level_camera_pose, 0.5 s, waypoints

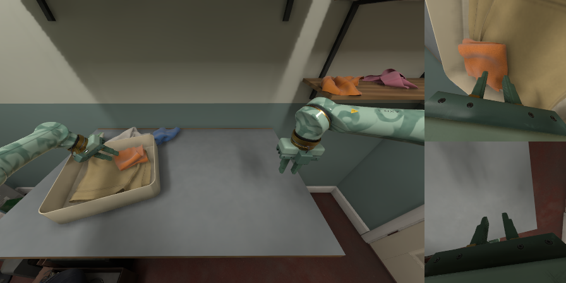R 261 388 312, 0 100 0, 100 0 -8, 31. L -465 475 462, 39 85 36, -83 50 -27, 32. Base. Head 0 40. Camera 556, 0 64 77, 100 0 0
R565597328500600500600500492031 L384619365539585536417550473032 B500500500 E500500

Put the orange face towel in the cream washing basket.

L391598362515592535406524476032
